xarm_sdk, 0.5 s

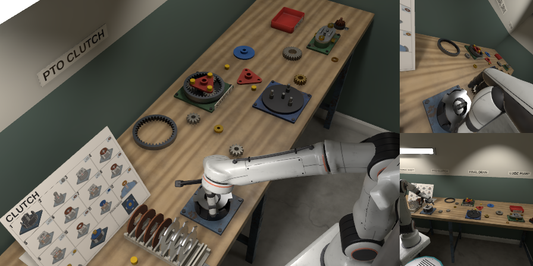R 473 227 96, -2 -2 -100, 77 -63 0, 95, tips 21 -12 176, 21 145 177, 9 62 105, -14 57 90, -31 56 82. Base. Camera -159 778 1275, 53 -42 -73, -62 -78 0
arm.set_servo_cartesian([472.9, 226.8, 96.0, 179.9, 1.7, 50.8])
arm.set_gripper_position(590)
arm.move_thumb(21.0, -12.3, 176.2)
arm.move_index(21.1, 144.8, 177.4)
arm.move_middle(9.1, 62.3, 104.6)
arm.move_ring(-14.3, 57.3, 90.4)
arm.move_little(-31.0, 56.2, 82.0)
base.move(0.0, 0.0, 0.0)

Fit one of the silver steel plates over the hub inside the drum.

arm.set_servo_cartesian([472.5, 226.5, 97.6, 179.2, -0.2, 56.1])
arm.move_thumb(20.8, -12.0, 176.4)
arm.move_index(21.5, 144.3, 177.7)
arm.move_middle(9.1, 62.4, 104.9)
arm.move_ring(-14.3, 57.3, 93.3)
arm.move_little(-30.1, 55.9, 84.6)
base.move(0.0, -0.1, 0.0)
